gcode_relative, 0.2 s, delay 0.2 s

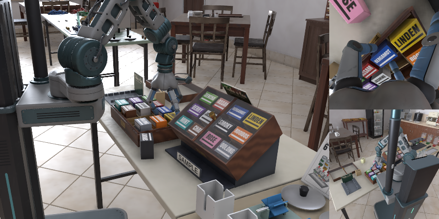R 412 64 81, -1 1 -100, -96 -27 1, 54, tips 0 -38 157, 126 0 136, 0 35 157, -126 0 136. Base. Camera 173 -1215 594, 17 91 -37, 98 -18 1

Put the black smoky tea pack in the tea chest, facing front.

G91 G1 X0.0 Y0.0 Z5.0 A0.0 B0.0 C0.0 S50.9
